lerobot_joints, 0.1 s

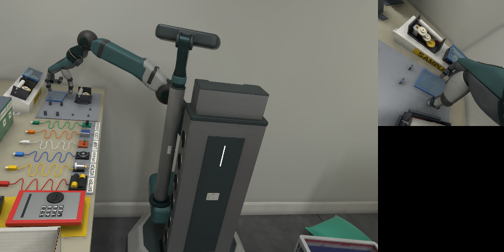R joints -74 26 47 73 -5, 221 593 821, 4 -5 -100, 21 98 -4, 45, tips 15 6 125, 15 87 126, 6 44 74. Torso joints 121. Base. Camera -1038 365 1290, 88 -23 -41, -18 -97 16
{"j1.pos": -73.7, "j2.pos": 26.1, "j3.pos": 46.7, "j4.pos": 72.5, "j5.pos": -4.9, "grip.pos": 46, "thumb_x.pos": 14.9, "thumb_y.pos": 6.0, "thumb_z.pos": 124.8, "index_x.pos": 15.1, "index_y.pos": 87.2, "index_z.pos": 125.7, "middle_x.pos": 6.1, "middle_y.pos": 43.9, "middle_z.pos": 74.0, "t1.pos": 121.5, "forward.pos": 0.0, "left.pos": 0.0, "turn_left.pos": 0.0}

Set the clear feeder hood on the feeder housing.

{"j1.pos": -74.0, "j2.pos": 25.2, "j3.pos": 49.0, "j4.pos": 68.6, "j5.pos": -7.0, "grip.pos": 46, "thumb_x.pos": 14.9, "thumb_y.pos": 5.9, "thumb_z.pos": 124.8, "index_x.pos": 15.1, "index_y.pos": 87.5, "index_z.pos": 125.7, "middle_x.pos": 6.4, "middle_y.pos": 43.9, "middle_z.pos": 73.4, "t1.pos": 121.5, "forward.pos": 0.1, "left.pos": 0.0, "turn_left.pos": 0.0}
